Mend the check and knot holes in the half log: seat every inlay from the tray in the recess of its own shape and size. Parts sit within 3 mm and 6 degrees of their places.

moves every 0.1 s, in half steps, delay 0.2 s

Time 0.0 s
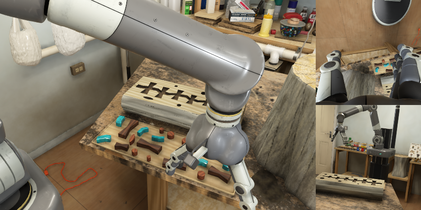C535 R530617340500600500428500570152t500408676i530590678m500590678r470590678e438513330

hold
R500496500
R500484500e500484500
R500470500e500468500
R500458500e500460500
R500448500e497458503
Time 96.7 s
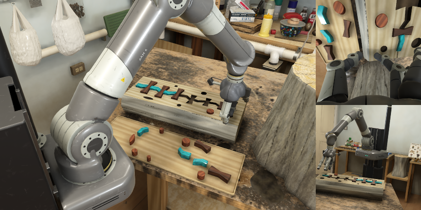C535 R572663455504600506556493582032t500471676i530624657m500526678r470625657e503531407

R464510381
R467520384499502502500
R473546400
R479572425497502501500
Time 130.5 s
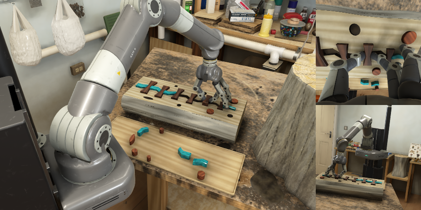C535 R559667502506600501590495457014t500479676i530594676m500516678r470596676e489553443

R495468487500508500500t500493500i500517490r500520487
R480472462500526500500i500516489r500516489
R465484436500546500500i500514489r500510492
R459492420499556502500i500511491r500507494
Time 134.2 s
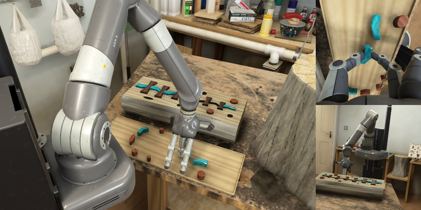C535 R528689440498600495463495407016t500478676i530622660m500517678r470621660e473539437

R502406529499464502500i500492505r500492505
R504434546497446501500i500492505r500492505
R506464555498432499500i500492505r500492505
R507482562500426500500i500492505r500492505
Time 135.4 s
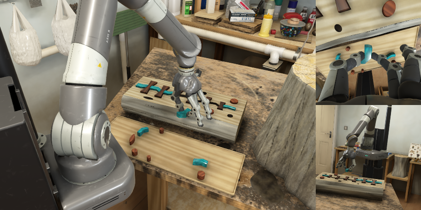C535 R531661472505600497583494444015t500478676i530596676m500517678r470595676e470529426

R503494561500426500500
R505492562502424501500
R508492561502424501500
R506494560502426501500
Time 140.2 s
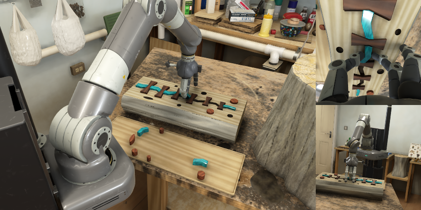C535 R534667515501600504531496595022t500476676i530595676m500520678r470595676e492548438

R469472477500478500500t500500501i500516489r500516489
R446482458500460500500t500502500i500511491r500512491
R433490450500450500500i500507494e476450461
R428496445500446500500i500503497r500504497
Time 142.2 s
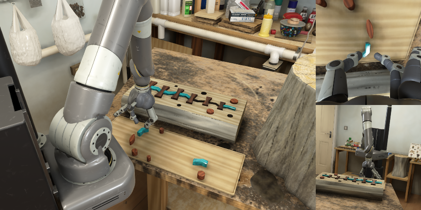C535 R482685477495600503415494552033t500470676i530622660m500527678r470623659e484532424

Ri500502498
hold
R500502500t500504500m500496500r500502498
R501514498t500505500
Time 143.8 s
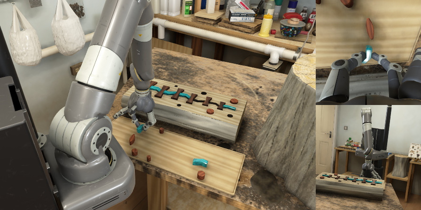C535 R482686477495600503415494552013t500482676i530624657m500518678r470621660e485533426

R557406515499524502500t500509497i500492506m500486495r500491507e492466446
R582436522499536502500i500492506r500492506
R600466527499546502500i500492506r500492505
R608484529499548502500i500492505r500496503
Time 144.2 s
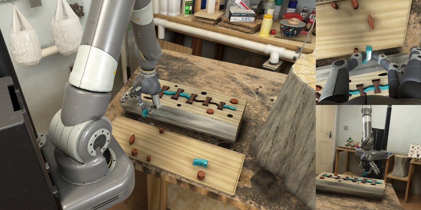C535 R494664480496600505425494566011t500483675i530614666m500517677r470612667e482523411

R608490527498548499500i500492505r500498501
R607492526499548497500r500497502
R606492528501548498500i500494503r500499500
R606490528500548500500
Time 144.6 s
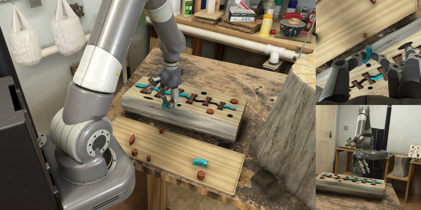C535 R518661486497600505455494589011t500483676i530605672m500517677r470606672e488527415

R607490526500546500500i500495502
R607490526501546498500i500495502
R606490528501548498500
R602492526501546498500i500496502
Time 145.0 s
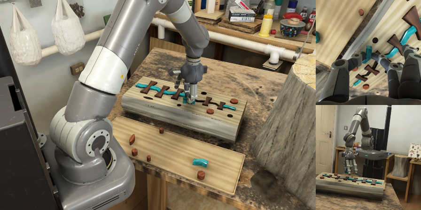C535 R541659492499600505490495599011t500483676i530599674m500517677r470602674e496535421

R597496524501542498500
R580504521501536498500
R561514516503528499500
R535522509503516499500
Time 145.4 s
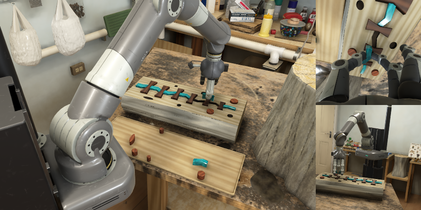C535 R562658498500600505522495597011t500483676i530595676m500517677r470602674e504545427

R516522503501506498500
R502514501
hold
hold
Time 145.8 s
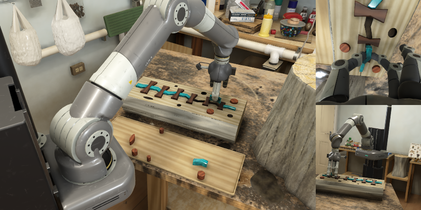C535 R567662499501600505530494595011t500483676i530595676m500517677r470602674e507550429

R500498500
hold
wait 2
R496500498497500488500
R494502499492502479500
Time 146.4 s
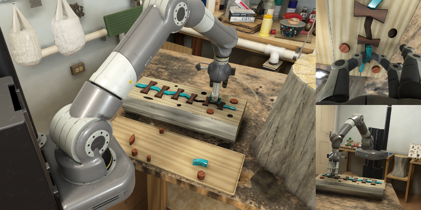C535 R567662499502600506530494595011t500483676i530595676m500517677r470602674e507550429

R493504501494502484500
R498508499496500494500
R503506497
R497504501501500503500
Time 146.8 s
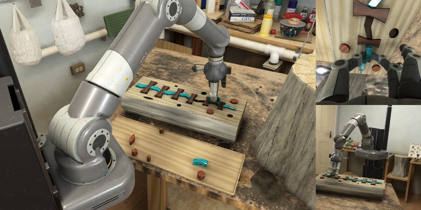C535 R566663499512599502530494595011t500483676i530595676m500517677r470602674e501548432

R499506502504500515500
R508510497508500526500
R509516495
R503514499501500503500
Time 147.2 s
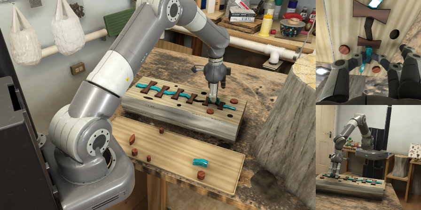C535 R566664499505600503530495595011t500483676i530595676m500517677r470602674e507551430

R495508502
R497502501501500498500
hold
hold
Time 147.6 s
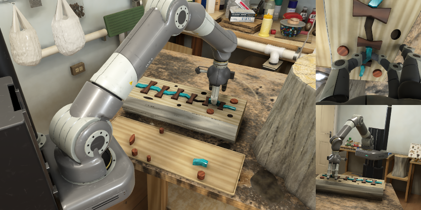C535 R567667499501600505530495595011t500483676i530595676m500517677r470602674e507552430

hold
hold
R501502498t500504498m500493498r500503498
Rt500501500m500499500r500501500
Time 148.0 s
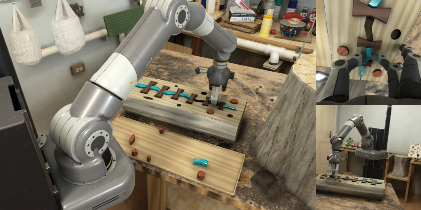C535 R567667499501600505530495595011t500483676i530595676m500517677r470602674e507552430

R500502500t500498500m500501500
Rt500497500m500503500
Rt500496500m500503500
R500496500t500490500i500509496m500508500r500507496
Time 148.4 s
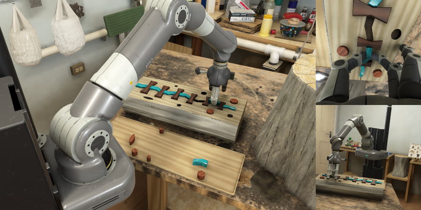C535 R567667499501600505530494595013t500482676i530595676m500518678r470602674e508552430

R501482498t500487500i500517491m500508500r500513491
R497466492t500490500i500519489m500506500r500511492
R488462459500496500500t500496500i500515490r500510493
R476468423500494500500i500512491r500511491
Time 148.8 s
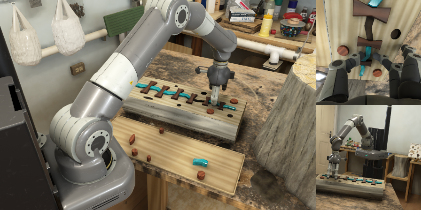C535 R567666499501600505530495595027t500474676i530602673m500525678r470607671e507551430

R469484398500494500500i500511491r500510492
R463502387500492500500
R463512382499492502500
R463512382497492501500r500503497
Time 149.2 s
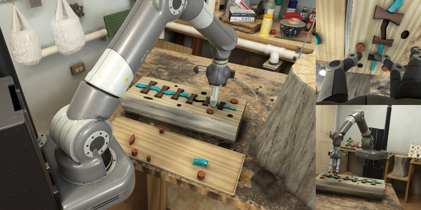C535 R561660481502600506526494596034t500470676i530621660m500527678r470620661e501535416

R463510382497492501500i500501499r500502498
R461512383499492502500i500501499
R462520384499492502500r500504497e477468450
R465530388499494502500
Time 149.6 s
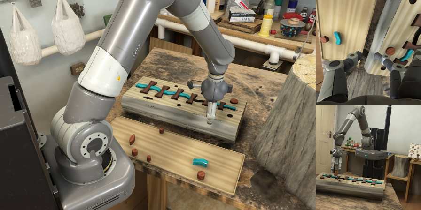C535 R554662458501600506520494598034t500470676i530624658m500527678r470622659e498527406

R471552410497494501500r500502498
R480574434
R488580464500498500500
R496570485
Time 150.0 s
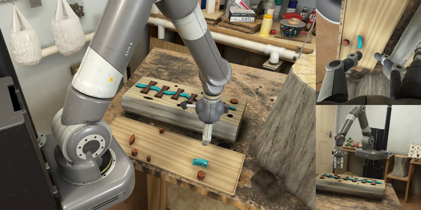C535 R546669435501600506515494599034t500470676i530625657m500527678r470625657e495522396

R498550495
R498530499498500499500
R500514500
R500504500
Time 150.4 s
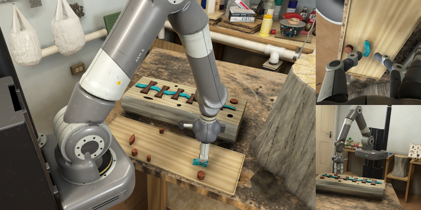C535 R544685429500600506514494599034t500470676i530625657m500527678r470625657e505529400

hold
hold
R500516500t500505500m500495500
R500530500
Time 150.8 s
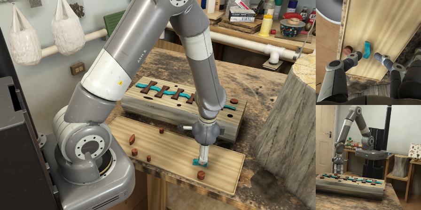C535 R544686430501600506514494599034t500470676i530625657m500527678r470625657e506530400

R500530500m500495500
R500522500t500505500m500495500
R500512500t500505500m500495500
Rm500495500
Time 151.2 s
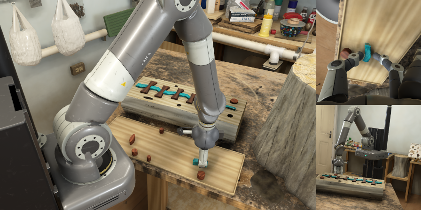C535 R544692430501600505514494599025t500475676i530625657m500523678r470625657e509533402

Rt500505500m500495500
R500496500t500505500m500495500
R500480500t500501500m500499500
R500458500t500503499i500498502m500493497r500498502
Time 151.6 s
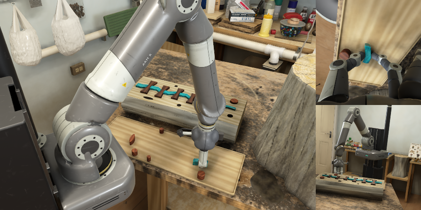C535 R544692430501600506514494599015t500479676i530625657m500518679r470625657e510534402

R499426502500504500500t500506497i500493506m500488494r500493506
R500404509500512500500t500509496m500485493
R502406525500530500500i500492506r500492506
R503422543499550502500t500510496i500492506m500486495r500492506
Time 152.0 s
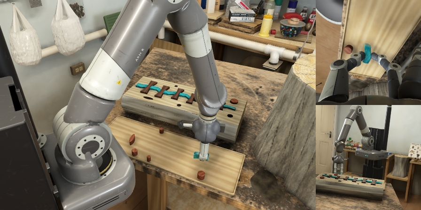C535 R545680430501600506516494598013t500480676i530621660m500516677r470621660e504528399

R502452558499568502500t500509497i500492506r500492506
R504476563499576502500i500492505r500492505
R503488565500578500500i500492505r500492505
R505490566500578500500i500492505r500492505
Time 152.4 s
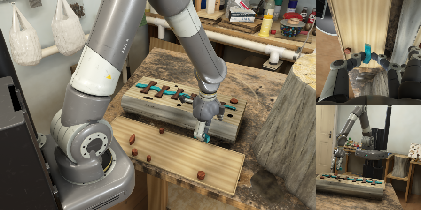C535 R545666442503600505561494579012t500480675i530611668m500516678r470611668e490522402

R503490565500578500500i500492505r500492505
R503490565500578500500i500492505r500492505
R504492563501578498500
R504490563501578498500
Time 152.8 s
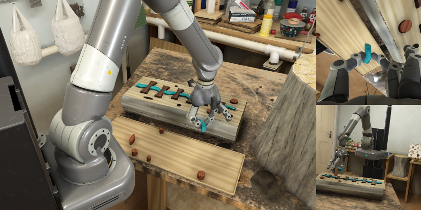C535 R546664454505600502593495537012t500480675i530603673m500516678r470603673e486524411

R503490565500578500500e473528560
R503490565500578500500r500500499
R503492565501578498500
R504492563501578498500
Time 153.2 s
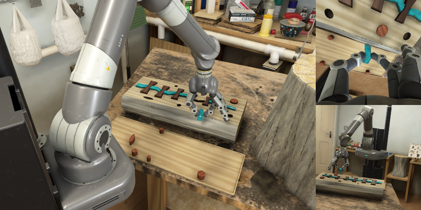C535 R547661470505600498595494470012t500480675i530598675m500516678r470598675e480532427

R504490563501578498500r500497501
R504490563502578501500
R506490564502578501500
R507492562500578500500
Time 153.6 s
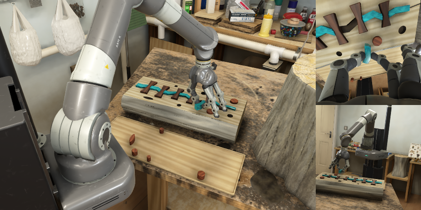C535 R548659485504600495561494421012t500480675i530598675m500516678r470596675e476541438

R505492562500576500500
R504494559501572498500
R505504548501560498500
R503514537500546500500
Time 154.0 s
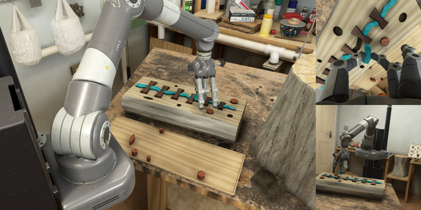C535 R549657498501600494507494400012t500480675i530598675m500516678r470595676e475552448

R502522521502526501500
R500524509503510499500
R500514500
R500504500500500500500
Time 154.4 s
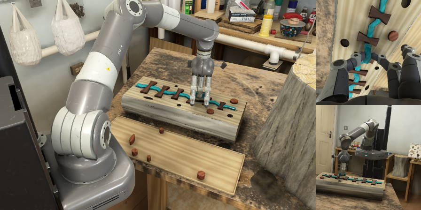C535 R549661504499600494484494401012t500480675i530598675m500516678r470595676e476558452

hold
hold
hold
hold
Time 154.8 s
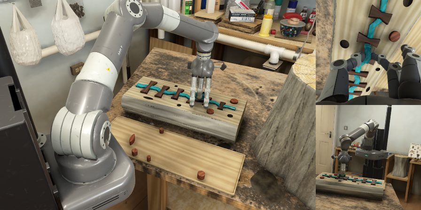C535 R549662504499600494484494402012t500480675i530598675m500516678r470595676e476560452

hold
R498498499501502498500
R498496499503504497500
R501498498505504509500
R505502498504502520500
R508506497503500517500
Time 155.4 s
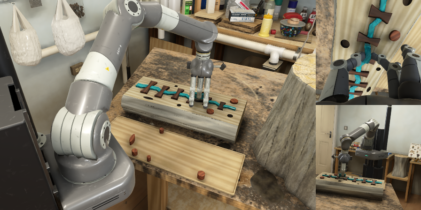C535 R549662504499600496482496402012t500480675i530598675m500516678r470595676e475559452

R503508499
R500504500
R503502499499500497500
R501508498498500486500
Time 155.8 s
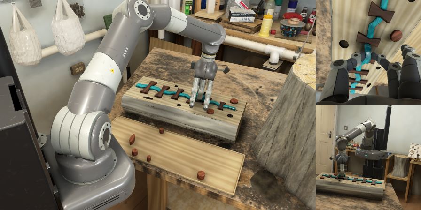C535 R550663504490599497482496402012t500480675i530598675m500516678r470595676e482560451

R491512500496500474500
R491514500
R500516500
R504512500501500503500
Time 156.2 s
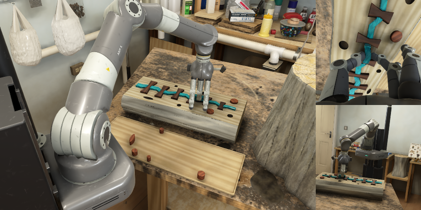C535 R549665504502600496482496402012t500480675i530598675m500516678r470595676e474560453

hold
R498498499500500500500
hold
hold
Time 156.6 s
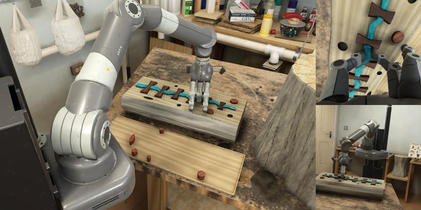C535 R549667504501600496482496402012t500480675i530598675m500516678r470595676e475560453

hold
Rt500505498m500493498
R500502500t500499500m500499500
Rt500498500m500501500
R500500500t500497500m500503500
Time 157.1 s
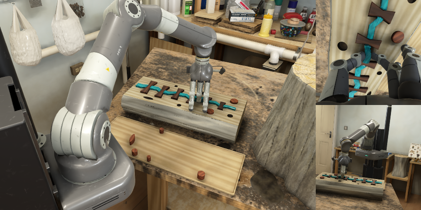C535 R549667504501600496482496402013t500480675i530598675m500516678r470595676e475560453

R500498500t500496500m500503499
R500496500t500492500i500507496m500509499r500508496
R500480500i500515491m500508500r500517491
R495464496500498500500i500516490r500517491
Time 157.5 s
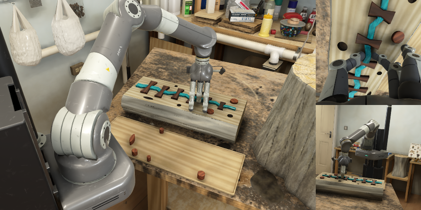C535 R549667504501600496482496402018t500478676i530598675m500519678r470595676e475560453

R479454473500492500500i500514490r500516490
R458456448499486502500i500512491r500514489
R439480426499482502500i500510491r500511491
R430510413497478501500r500508493
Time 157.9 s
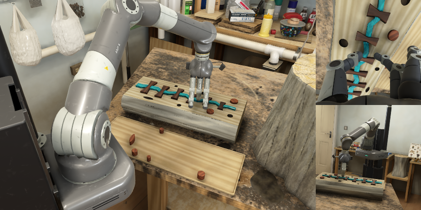C535 R546659500501600496486496401032t500471676i530615665m500526678r470614666e470551448

R425526409497476501500i500503497
R423528408497476501500i500503497
R424528406497478501500i500503497r500501499
R426528407497478501500i500503497
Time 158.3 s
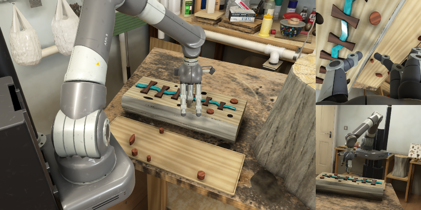C535 R530661481502600496503496400032t500471676i530620661m500526678r470624657e460536437

R425528409497476501500i500503497
R425528409497476501500i500506494
R425528409497476501500
R426530412497478501500
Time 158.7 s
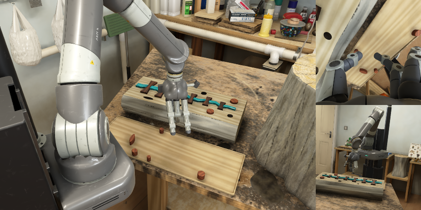C535 R516667463502600496518496402032t500471676i530618663m500526678r470624657e455528428

R431534416497480501500
R438540424497480501500
R454548442497484501500
R469550462497490501500
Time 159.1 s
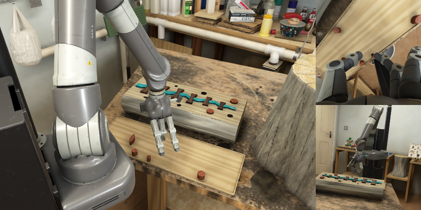C535 R498675442503600495537495407033t500471676i530619662m500526678r470624657e453521416

R486542483
R496530494
R501516498
R500504500
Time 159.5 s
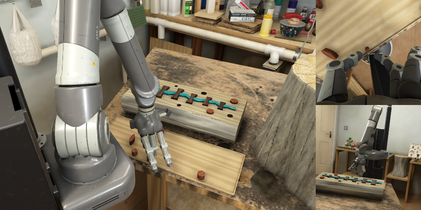C535 R492684435503600494543493410033t500471676i530619662m500526678r470624657e457524421

hold
hold
R500516500t500503500m500496500
R500530500t500504500m500495500
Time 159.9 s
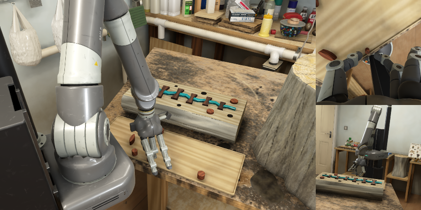C535 R492686434503600494543494410033t500471676i530619662m500526678r470624657e458525422

R502530501
R500522500t500504500m500495500
R498512499t500504500m500495500
Rt500504500
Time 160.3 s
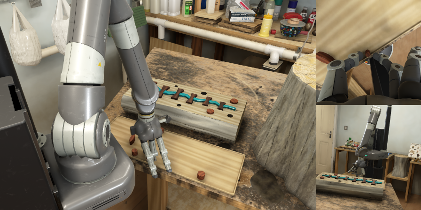C535 R492692434503600494543493410025t500474675i530619662m500522678r470624657e463529427

Rt500504500m500495500
R500496500t500504500m500495500
R501482498t500504500m500495500
R500462500t500499500m500499500
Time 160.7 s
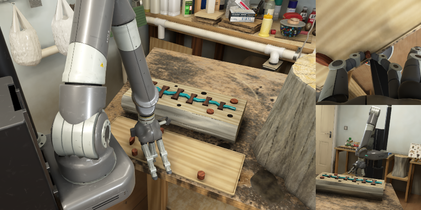C535 R492693434503600494543494410016t500478675i530619662m500517678r470624657e464529427

R500432504t500502499i500505496m500494498r500498502e452460441
R503410512500498500500t500506498i500501499m500489495r500495505e458450413
R512408536500492500500t500509497i500496503m500486494r500493506e469460422
R523418565500486500500t500509497i500492506r500492506
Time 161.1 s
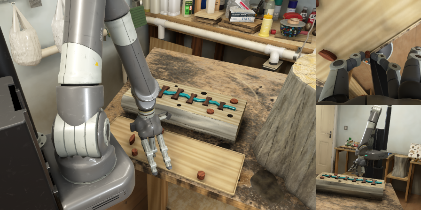C535 R492681435503600495543494410013t500479676i530620661m500515678r470624657e456520414

R530444595498482499500t500510497i500493505m500487495r500492506
R534470610498480499500i500496503r500492506
R536484615498480499500r500492505
R538486616500480500500i500501499r500492505
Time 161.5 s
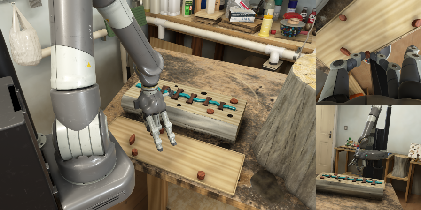C535 R497666451503600495553494415011t500480675i530608670m500514678r470615665e453520413

R536488615502478501500r500492505
R534488614502478501500r500492505
R536488615503478499500i500497502r500492505
R537488613503478499500i500495503r500493504
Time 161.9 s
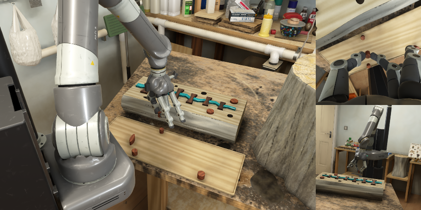C535 R505663476504600495566494425011t500480675i530608670m500514678r470606671e455528427

R535488612502480501500
R535488612502480501500
R536488615503478499500
R537488613503478499500i500498501
